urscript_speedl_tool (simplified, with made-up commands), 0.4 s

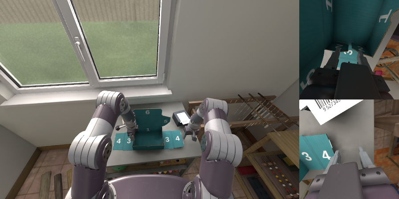R 301 817 431, 0 100 -1, 100 0 4, 58. L -124 771 419, 0 100 1, 3 1 -100, 55. Base. Camera 853, 0 69 72, 100 0 0

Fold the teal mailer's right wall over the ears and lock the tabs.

right: speedl(in_tool([-0.004, -0.011, 0.044, 0.00, 0.00, 0.00]), a=5)
right: rq_move(97)
left: speedl(in_tool([0.000, 0.000, 0.000, 0.00, 0.00, 0.00]), a=5)
left: rq_move(104)
set_base([0.000, 0.000, 0.000])
